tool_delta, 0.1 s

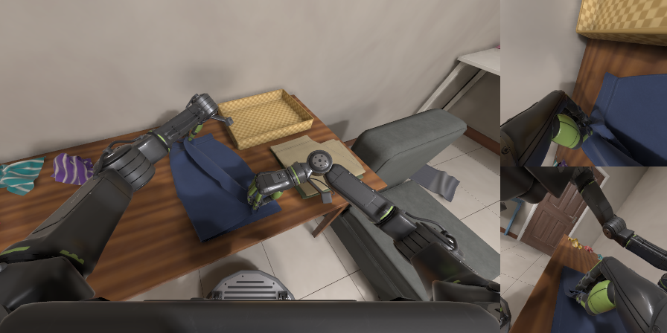R 16 508 247, -48 86 -20, -84 -51 -18, 0, tips 12 34 124, 22 48 125, 3 51 127, -13 48 122, -28 49 109. L -252 516 562, -51 83 -21, 23 -11 -97, 0, tips 16 -32 124, 21 -46 124, 4 -43 123, -12 -47 122, -28 -49 109. Base. Head 0 52. Camera 1351, 0 79 61, 100 0 0

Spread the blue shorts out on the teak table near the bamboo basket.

R497481504495501500501t509543476i496476486m503484491r500499499l500501500 L508498501500500500500t505457477i497523487m502508495r500500500l500500500 B500500500 E501500
